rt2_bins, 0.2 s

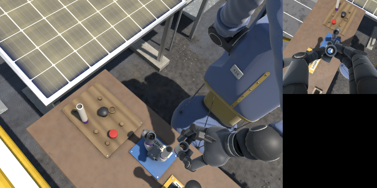R 682 57 264, 23 -42 -88, -84 -54 4, 24, tips 0 -23 176, 15 23 178, -15 24 178. Base. Camera 946 71 939, -36 -33 -87, -77 63 8

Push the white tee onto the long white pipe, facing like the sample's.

0 135 118 124 130 128 128 241 128 128 128 128 128 128 128 128 128 128 128 128
